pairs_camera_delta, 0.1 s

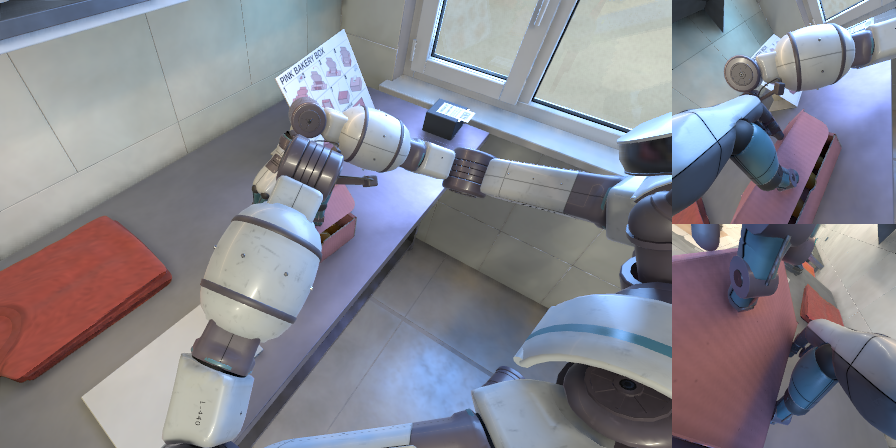R -156 -35 959, -10 64 77, -71 49 -50, 68, tips 20 -2 153, 21 118 155, 9 54 92. L -44 -45 814, -5 60 80, 13 80 -59, 40, tips 22 -16 153, 21 -99 154, 9 -54 93. Camera 738, 4 -68 -73

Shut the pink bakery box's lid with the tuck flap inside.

R: position x=+0 y=+2 z=+0 rotation rx=-0.1 ry=+0.0 rz=+0.1 grip=-8 thumb thumb_x=+1 thumb_y=+7 thumb_z=+1 index index_x=+0 index_y=-8 index_z=+1 middle middle_x=+0 middle_y=-1 middle_z=-2 | L: position x=+0 y=+0 z=+0 rotation rx=-0.1 ry=+0.0 rz=+0.0 grip=-1 thumb thumb_x=+0 thumb_y=-1 thumb_z=+0 index index_x=+0 index_y=+1 index_z=+0 middle middle_x=+0 middle_y=+0 middle_z=+0
